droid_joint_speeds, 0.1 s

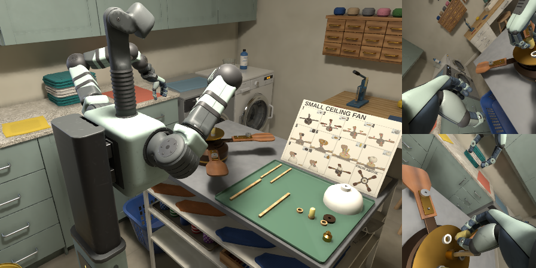R joints 128 -2 53 79 16 -31 -57, 508 130 201, 0 -1 -100, 28 96 -1, 11, tips 13 27 104, 20 50 105, 5 50 105, -8 36 47. L joints 170 62 44 123 79 -9 -28, 427 331 281, 0 0 -100, -99 -17 0, 48, tips 13 -9 104, 17 -70 106, 4 -70 105, -10 -71 103. Torso joints 726. Base. Camera -389 -785 712, 63 65 -42, 71 -70 -1

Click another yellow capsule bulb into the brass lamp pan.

[-0.01, 0.01, -0.01, 0.01, -0.01, 0.00, -0.01, 1.00, 0.000, 0.000, 0.000, 0.000, 0.000, 0.000, 0.000, 0.000, 0.000, 0.000, 0.000, 0.000, -0.01, -0.01, 0.00, -0.01, -0.01, 0.00, 0.00, 0.40, 0.000, 0.000, 0.000, 0.000, 0.000, 0.000, 0.000, 0.000, 0.000, 0.000, 0.000, 0.000, 0.000, 0.000, 0.000, 0.00]
